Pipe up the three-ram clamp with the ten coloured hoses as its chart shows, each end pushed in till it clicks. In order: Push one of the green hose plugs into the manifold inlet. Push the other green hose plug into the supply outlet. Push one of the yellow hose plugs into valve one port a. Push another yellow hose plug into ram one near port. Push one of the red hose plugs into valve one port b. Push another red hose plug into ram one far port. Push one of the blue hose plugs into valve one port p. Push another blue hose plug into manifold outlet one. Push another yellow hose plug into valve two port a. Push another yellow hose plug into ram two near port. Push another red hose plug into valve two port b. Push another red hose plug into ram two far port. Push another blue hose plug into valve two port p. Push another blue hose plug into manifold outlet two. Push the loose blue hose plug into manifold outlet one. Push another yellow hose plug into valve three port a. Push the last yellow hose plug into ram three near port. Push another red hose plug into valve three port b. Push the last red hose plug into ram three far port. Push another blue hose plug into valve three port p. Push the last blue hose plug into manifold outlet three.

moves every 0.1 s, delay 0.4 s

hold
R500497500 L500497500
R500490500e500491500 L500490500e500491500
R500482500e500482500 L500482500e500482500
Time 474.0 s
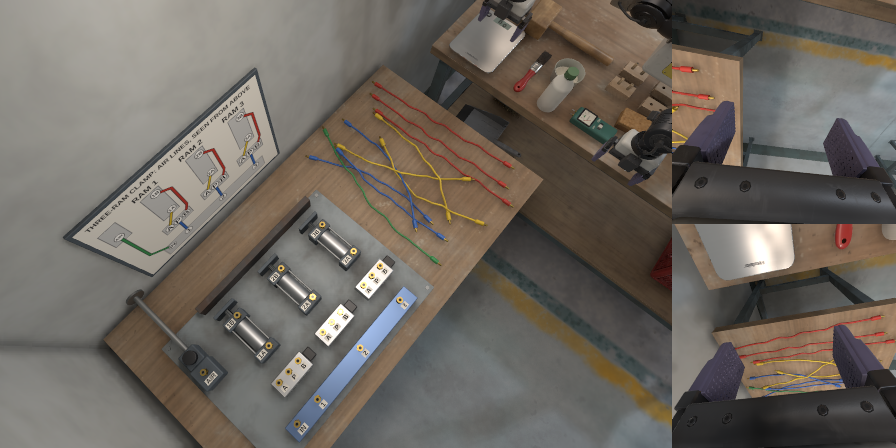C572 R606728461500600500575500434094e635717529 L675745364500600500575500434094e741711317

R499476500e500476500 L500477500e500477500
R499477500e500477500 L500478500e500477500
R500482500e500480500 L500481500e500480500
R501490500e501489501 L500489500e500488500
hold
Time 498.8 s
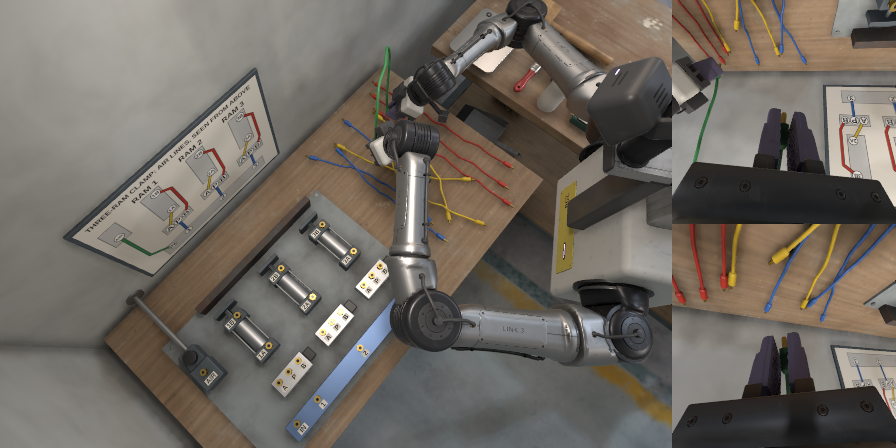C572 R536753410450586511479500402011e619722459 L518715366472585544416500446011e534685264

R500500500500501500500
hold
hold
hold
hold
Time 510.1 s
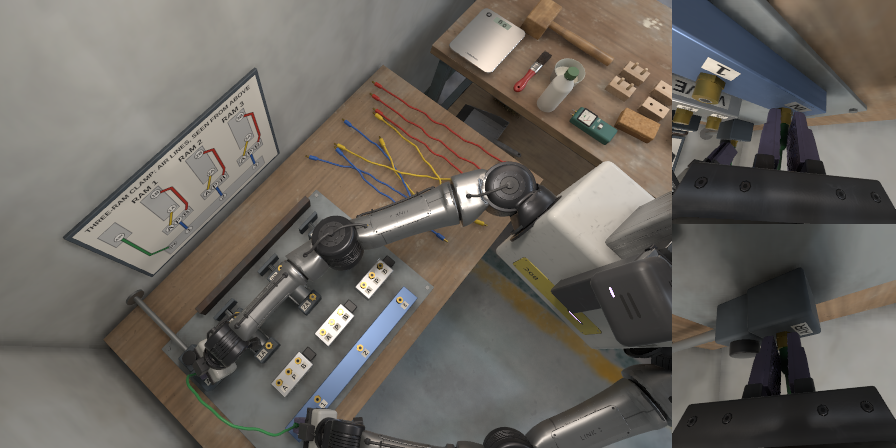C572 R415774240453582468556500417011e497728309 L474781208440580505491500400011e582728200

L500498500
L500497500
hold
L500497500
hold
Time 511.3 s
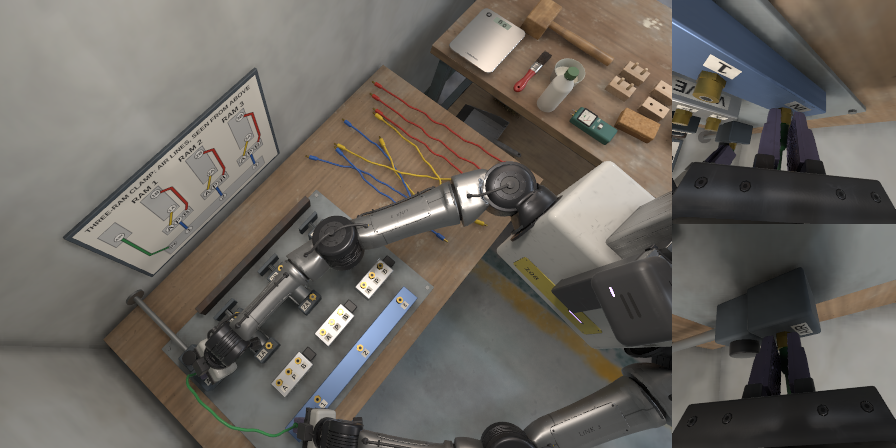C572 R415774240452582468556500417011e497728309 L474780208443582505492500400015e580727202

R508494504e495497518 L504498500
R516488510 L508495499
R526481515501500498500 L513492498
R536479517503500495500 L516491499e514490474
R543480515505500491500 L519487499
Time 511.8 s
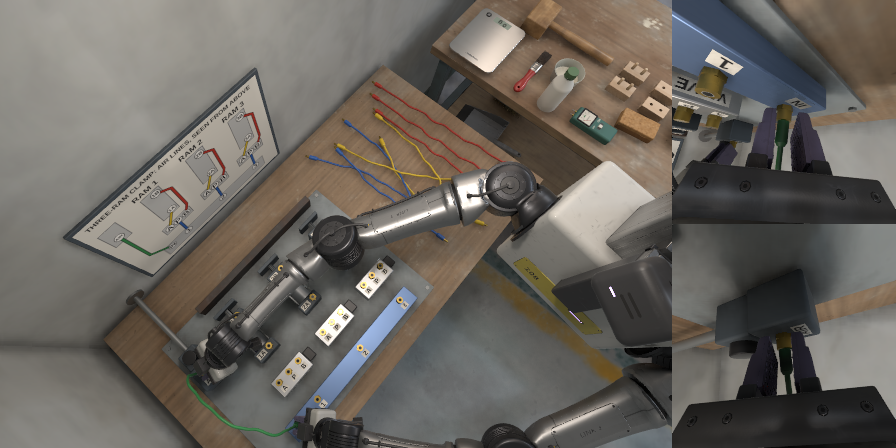C572 R416774240452582468556500417018e497728312 L474779208443582505491500400019e581727201

R547483513507500489500 L520484501
R549484511508500487500 L520484507
R551486512509499486500e498489515 L519485513
R551487512510499486500e498489510 L518486517
R550487512510500486500e499492508 L516487518
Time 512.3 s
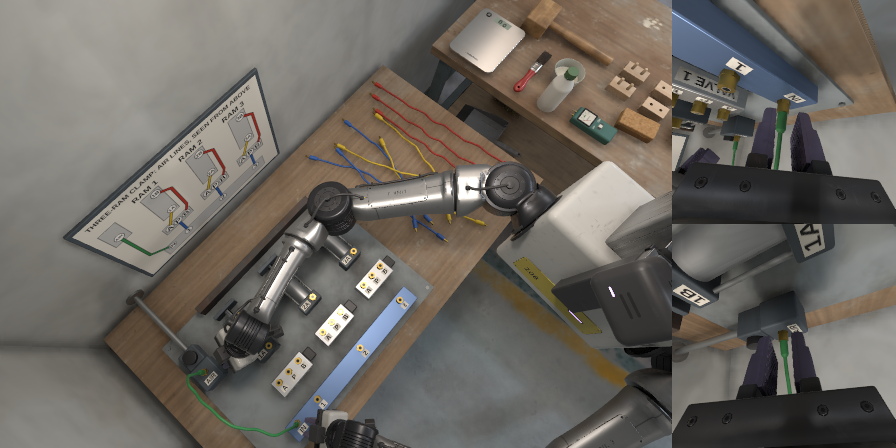C572 R437763249462589475555500417018e494725331 L484772208443582504492499400019e588722188

R549488510509500486500e499494505 L514489517
R544489509508500487500 L512491515
R527494506505500492500 L507494510
R510498503502500496500
L500500500
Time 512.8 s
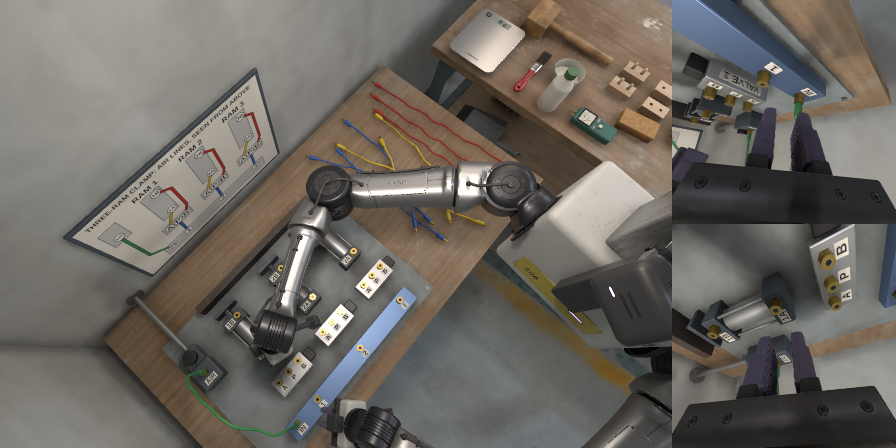C572 R461757254483598489556500417018e493720337 L492766216443582504492499400019e592717181

hold
hold
B499500496
B498500489
L500500501 B497500480
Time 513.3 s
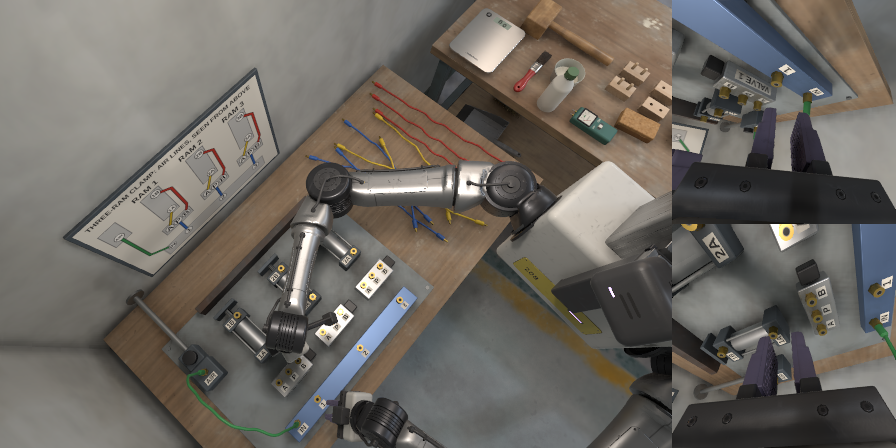C572 R467755256490599493556500417018e493720338 L494765219443582504492500400019e593716180

B496500471
B495499463
B494498456
B493498449
B491498443
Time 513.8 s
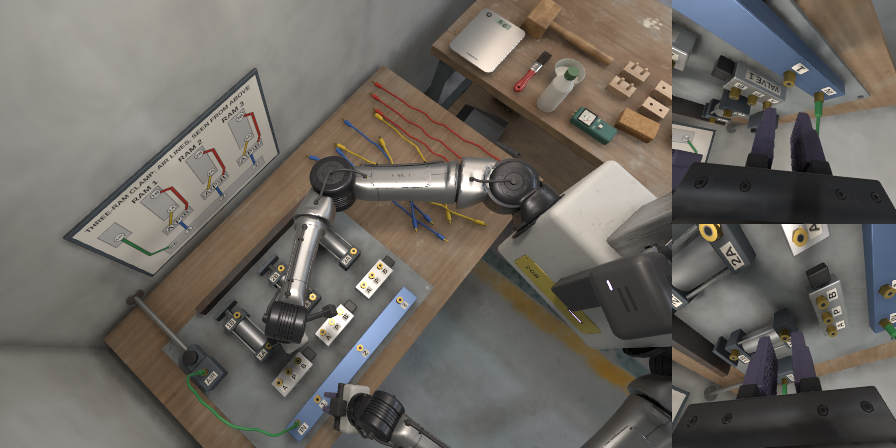C572 R466755268490599494550500414018e496720345 L490765229443582508485500401019e588716183

B490498436
B489497431
B489495426
B488494422
B488494418
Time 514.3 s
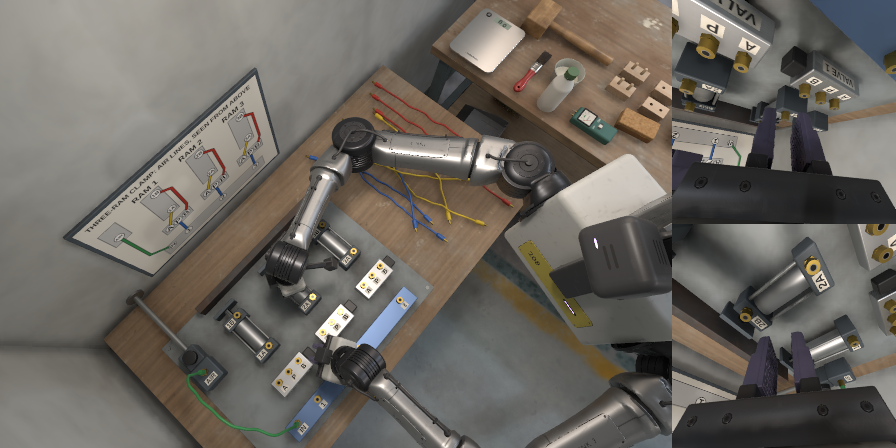C572 R467755305489599496532500405018e511720374 L483765262446582520465500406019e570716197

B488493417
B488491415
B488490414
B489490413
B490490414
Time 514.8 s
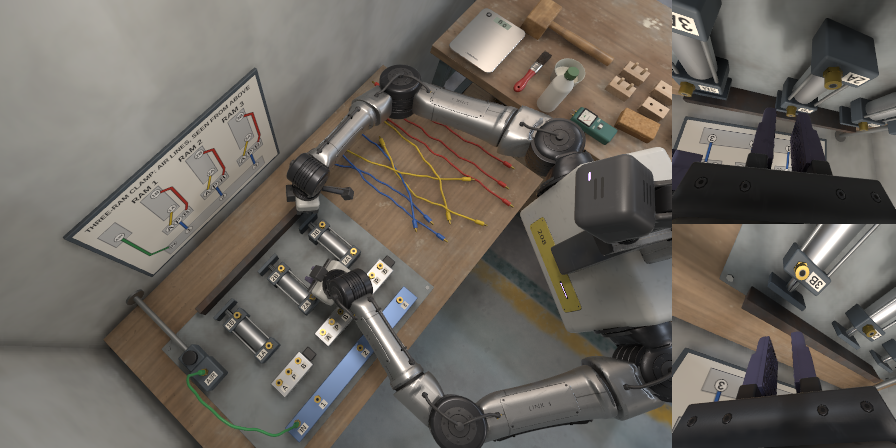C572 R481756359488599499503500400018e542720411 L483765313454582534440500420019e549716225

B491490416
B492489419
B493489422
B494490426
B495490431
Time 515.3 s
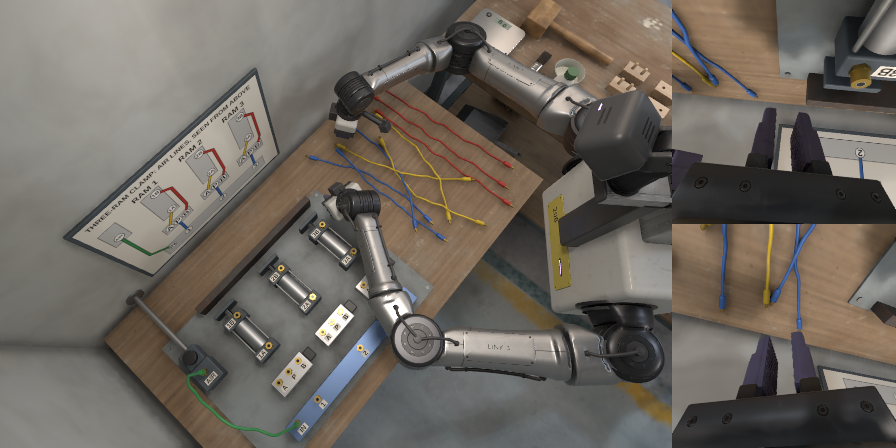C572 R507755406488599503475500403018e585720441 L497765362466582546420500440019e534716262

B496491436
B497492442
B498493449
B498494456
B498495464
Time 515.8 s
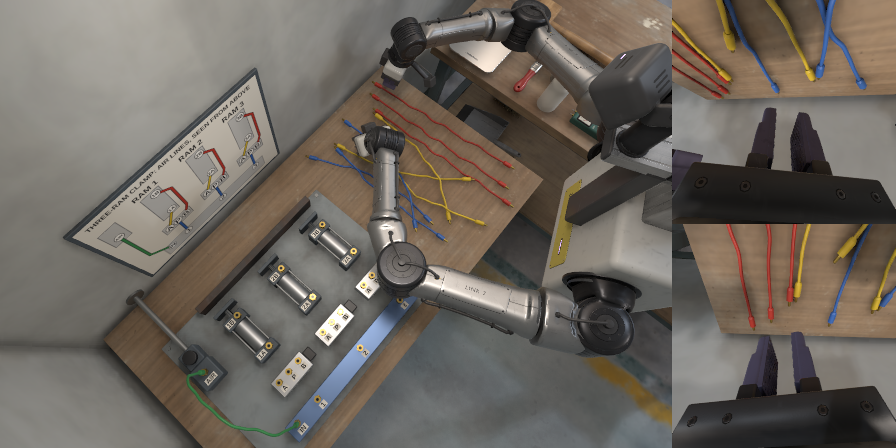C572 R545755446489599506449500414018e626720457 L522765406480582553406500465019e530716297

B499496472
B500497480
B500498488
hold
hold
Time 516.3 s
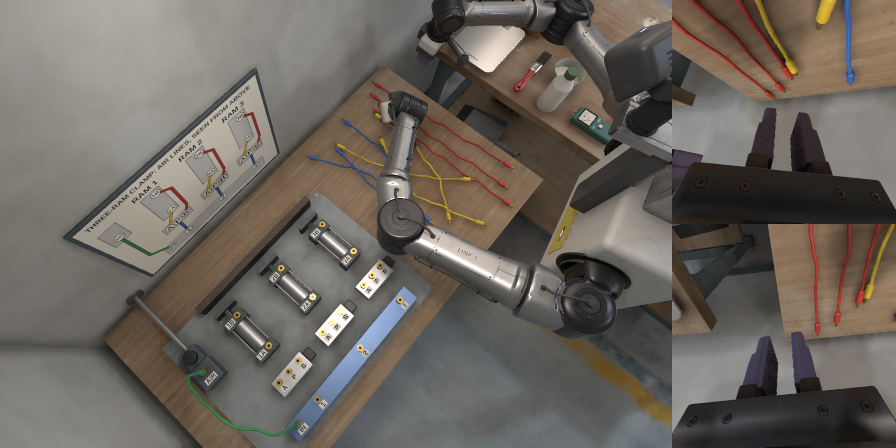C572 R566756461490599507437500422018e650720461 L538765425487582556402500478019e531716318

hold
hold
hold
hold
hold
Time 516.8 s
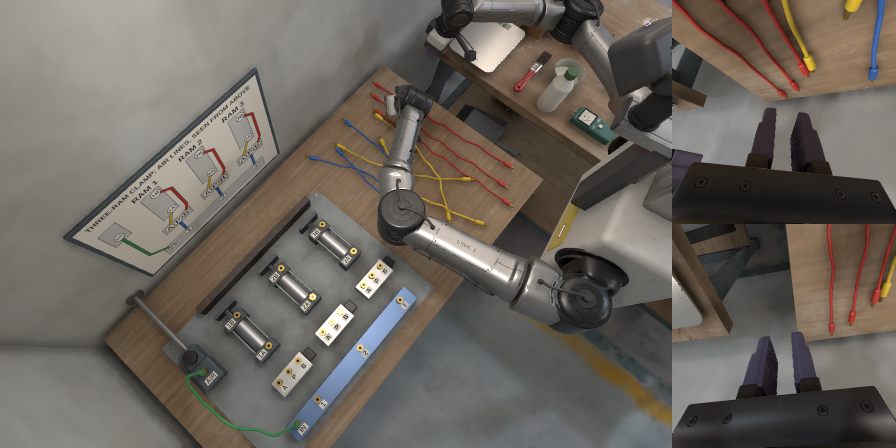C572 R568756462491599507436500423018e653720461 L539765426488582556402500480019e531716320

hold
R499500499499494499517 L504500495498498499517
R498501499498488497500 L508501489495497498500
R497501498498483496500 L511502484492495498500
R496501498498482496500 L513502481491494498500
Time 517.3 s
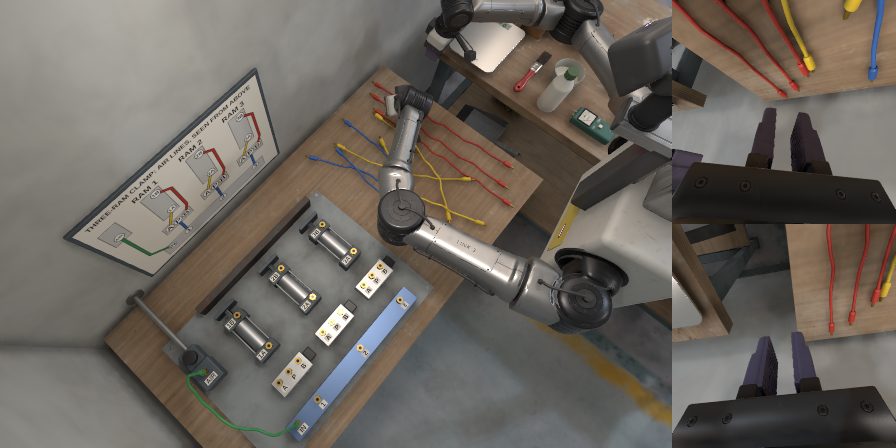C572 R568756462491599507436500423018e653720461 L539765426488582556402500480019e531716320

R496501498498481495500 L514502481490494498500
R496501498498481495500 L514502480490494497500
R496501498498481495500 L515502480490494497500
R496502498498481495500 L515502480490494497500e499493499
R495502498499481495500 L515502481490494496500
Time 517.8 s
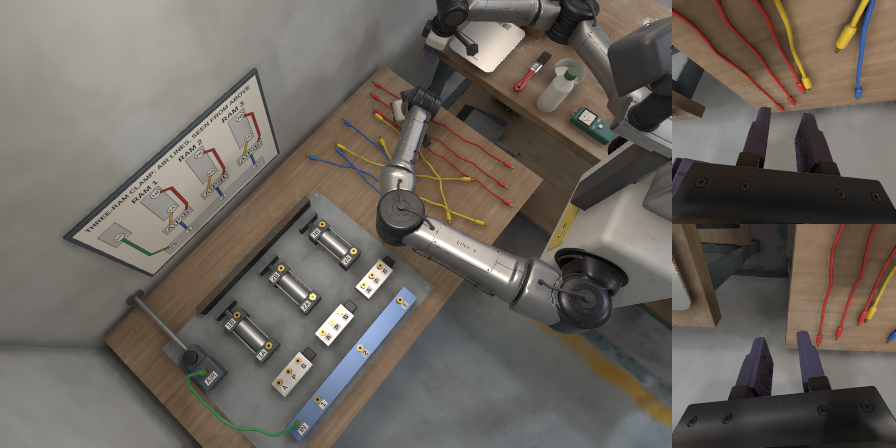C572 R566756461497600501464500407035e649720460 L546766417487590542405500470036e530714320

R495501498500481495500 L514502481491494496500
R495501499500481494500 L515502481491494496500
R495501499500481494500 L515502480491494496500
R494501498501481495500 L515502481491494495500
R494501498501481495500 L514502481491494495500
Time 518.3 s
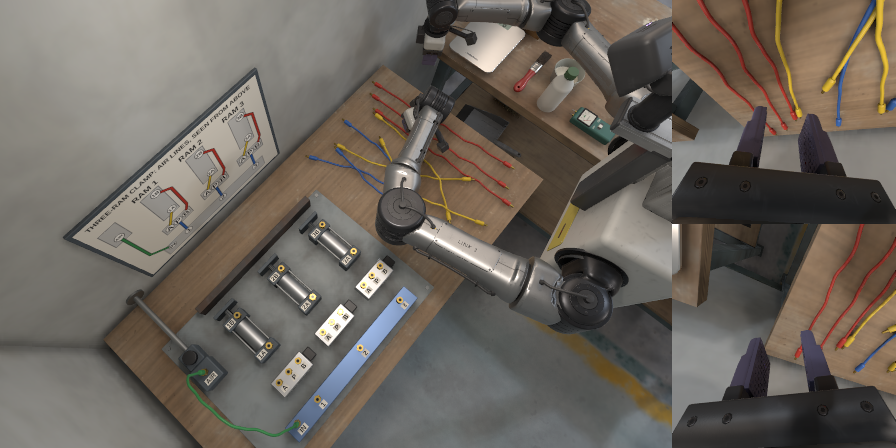C572 R564757460506600500498500400035e643719458 L553767407489596525408500460036e530712320

R494502498501481495500 L515502481490494495500
R493501498502481495500e488494495 L514502481491494495500
R493501498502481495500e488494495 L514502481491494495500
R493501498502481495500e489495495 L514502480491494495500
R494502498503481495500e491495496 L514502481491494494500
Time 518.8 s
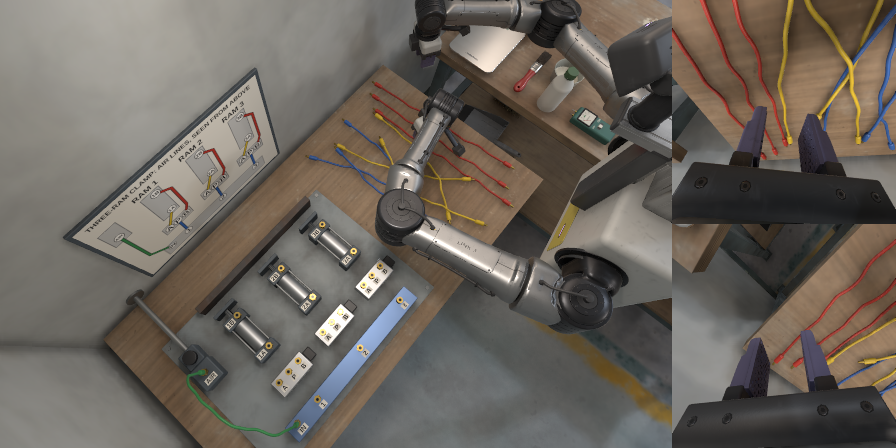C572 R561757459515599504529500404035e636717456 L561768398495599510413500451036e530713319

R493501498503481496500e491496496 L515501481492494494500e499501498
R493502497503481496500e492497496 L514501481492493494500
R492501497504482496500 L513501481492493494500
R492501497504482497500 L514502481492494494500
R493501497504482497500 L514501483492495494500
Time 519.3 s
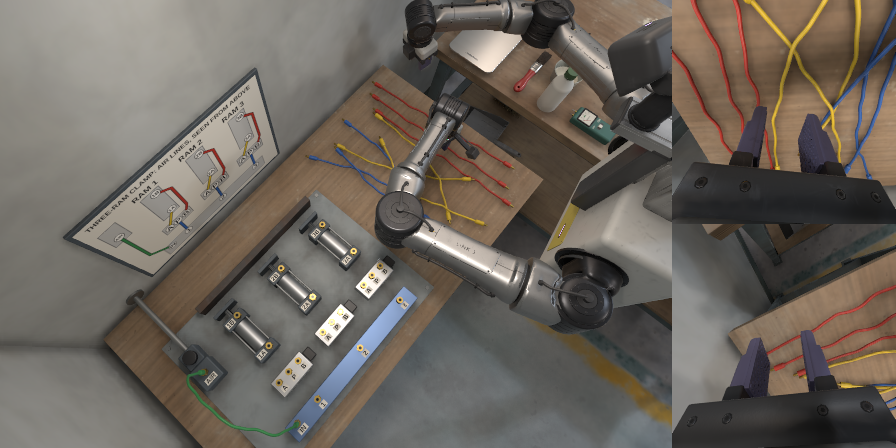C572 R557758458520597515560500420035e630715453 L568769388505600494419500441036e529714318

R496501498502488498500 L509501489495497496500
hold
hold
hold
hold
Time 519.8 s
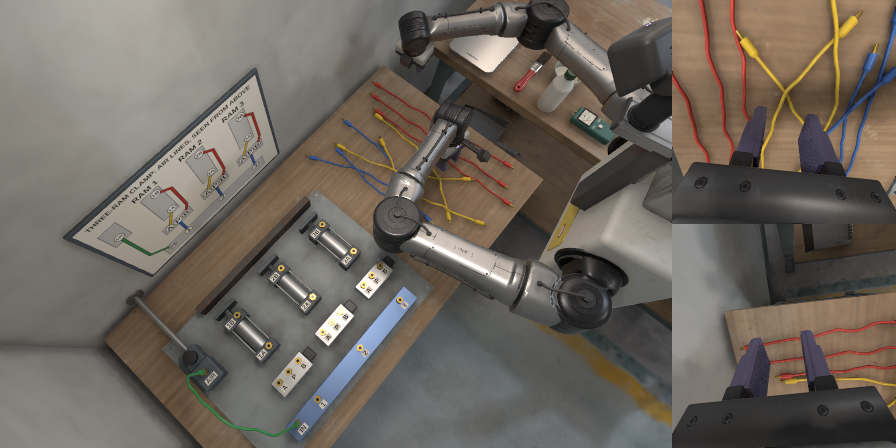C572 R554759457519595526581500442035e626713451 L575769379515597483425500434036e528717316

R497501499502493499500 L506500493497497497500
R494502497504485498500 L511501485494494494500
R492502495505481497500 L514502481493494493500
R492502496505481497500 L514502480493494493500
R491501496505480498500 L514502481493494493500
R491501496505480499500 L514501482493494492500
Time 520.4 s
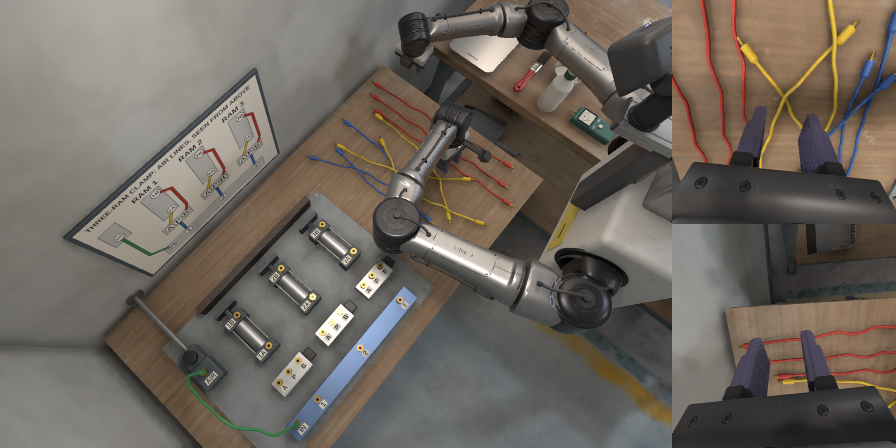C572 R553759457517594531587500451035e626713451 L577769377520596480428500430036e528718315

R492501495505481499500 L513501482493494492500
R492502495505481499500 L513501481493494492500
R492502495505481500500 L513502482493494492500
R492502495505481500500 L514502482494494492500
R493502495505481501500e504495503 L514502482494494492500
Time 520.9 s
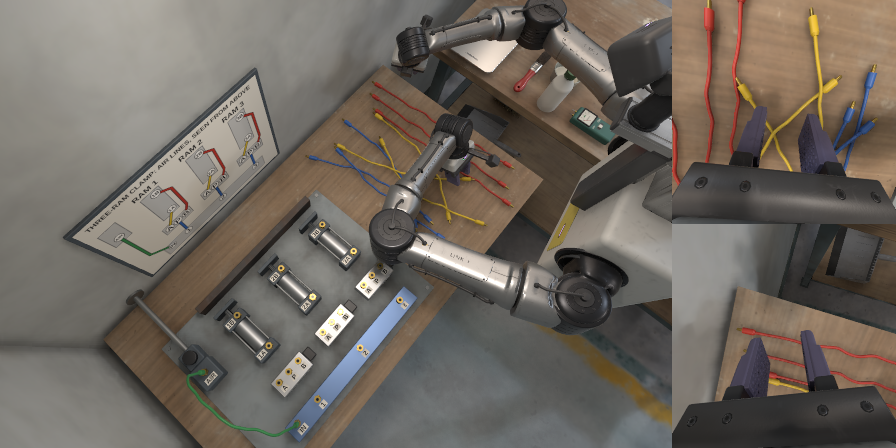C572 R548760454507590544599500484035e625712450 L584770367535589471436500423036e527724310

R493502495505481501500 L513502481494494492500e497510485
R492502494505481501500 L513503482494493491500e498510485
R492502494505481502500 L513503482495493491500
R493504494505481502500 L512504482495494491500
R493505494505481502500 L513505481495494491500
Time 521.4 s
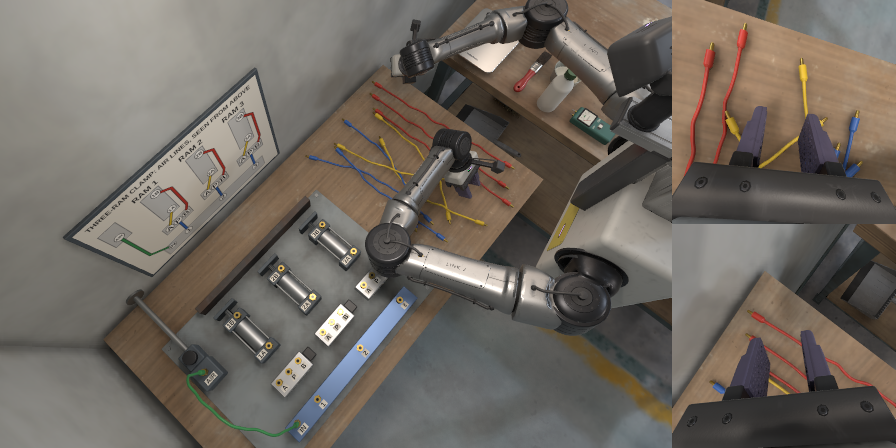C572 R544761451490585552598500519035e626711452 L592771357551579466445500416036e525730303

R493505494505481502500 L513507481495494491500
R493506494505481503500 L512509482496494491500
R493508493504481504500 L511512484496495492500
R493511493503481504500 L510514486497496493500
R495517494503483503500 L507514491498497495500
